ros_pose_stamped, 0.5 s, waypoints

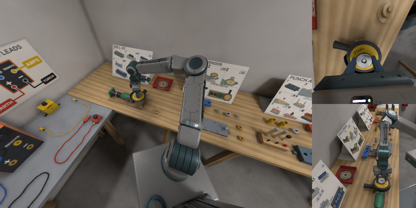R 565 109 119, 0 0 -100, -97 25 0, 47. Camera -5 130 700, 60 -17 -79, -27 -96 0
pose: {position: {x: 0.5646, y: 0.1092, z: 0.1195}, orientation: {x: 0.611, y: -0.791, z: -0.002, w: 0.000}}
gripper: {position: 0.0467}

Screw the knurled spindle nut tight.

pose: {position: {x: 0.5669, y: 0.1083, z: 0.1202}, orientation: {x: 0.040, y: -0.999, z: -0.002, w: 0.000}}
gripper: {position: 0.0367}
